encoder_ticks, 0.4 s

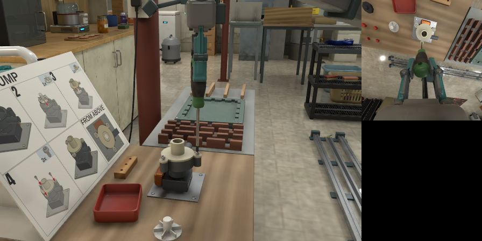R joints -28 107 202 202 0 -107 -168, 783 383 265, 0 0 -100, 26 -97 0, 32. Torso joints 514. Base. Camera 678 1035 407, 20 -92 -35, -98 -21 0
1734,3262,202,202,2048,833,142,32,514,0,0,2048

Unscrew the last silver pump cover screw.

1735,3264,203,202,2048,832,769,0,514,0,0,2048
